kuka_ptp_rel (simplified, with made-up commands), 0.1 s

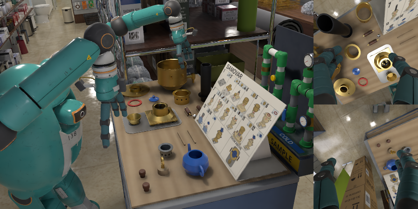R joints 109 80 -61 96 114 -114 -42, 410 -298 315, 0 0 -100, 0 100 0, 126, tips 0 -75 146, 12 74 147, -12 74 147. L joints 108 73 -75 74 -80 94 -75, 563 349 262, 22 -2 -98, -19 -98 -3, 102, tips 0 60 147, 12 -59 147, -12 -59 147. Torso joints 477. Base. Camera 644 -956 727, -15 87 -46, 99 14 -7

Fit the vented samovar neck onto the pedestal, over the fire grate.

R: PTP_REL {A1 0.04, A2 0.00, A3 0.02, A4 0.07, A5 0.04, A6 -0.01, A7 0.09}
L: PTP_REL {A1 -0.88, A2 -2.21, A3 0.60, A4 -5.99, A5 -0.77, A6 -2.58, A7 -5.05}
L: GRIP(105.4)
L: SET_middle({middle_x 0.0, middle_y -1.2, middle_z -0.1})
